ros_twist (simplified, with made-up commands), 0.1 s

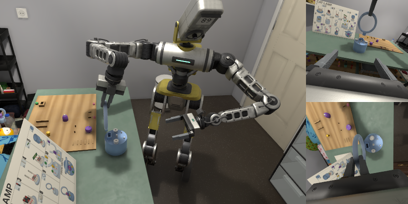R 499 -275 254, 10 -24 -96, -38 89 -26, 14. L 419 13 129, 40 -89 -21, -91 -41 -1, 110. Base. Camera 1208 40 798, -82 -13 -56, -22 97 9

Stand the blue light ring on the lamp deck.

right_twist: {linear: {x: 0.015, y: 0.043, z: -0.037}, angular: {x: 0.00, y: 0.00, z: 0.00}}
right_gripper: {position: 0.000}
left_twist: {linear: {x: 0.000, y: 0.000, z: 0.000}, angular: {x: 0.00, y: 0.00, z: 0.00}}
left_gripper: {position: 0.110}
cmd_vel: {linear: {x: 0.000, y: 0.000}, angular: {z: 0.00}}
